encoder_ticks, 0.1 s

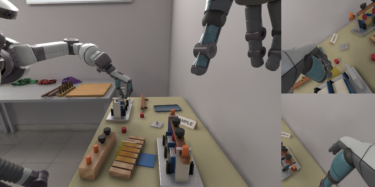R joints 23 110 19 91 105 -64 8, 680 -612 430, 0 0 -100, 100 0 0, 119, tips 21 -14 152, 30 130 154, 6 130 155. L joints 131 51 -107 124 56 -55 61, 679 90 141, 4 -2 -100, -91 41 -4, 0, tips 21 -49 153, 34 -68 155, 9 -69 154. Torso joints 407. Base. Camera 446 -784 461, 35 88 -32, 93 -37 -2
2310,3300,2261,3087,3247,1319,2143,119,21,-14,152,30,130,154,6,130,155,3534,2628,828,3454,2691,1422,2746,0,21,-49,153,34,-68,155,9,-69,154,407,0,0,2048

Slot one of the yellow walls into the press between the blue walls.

2310,3300,2262,3086,3247,1319,2143,119,21,-14,152,30,130,154,6,130,155,3527,2629,829,3459,2676,1416,2765,0,24,-66,147,32,-58,152,8,-61,150,407,0,0,2048
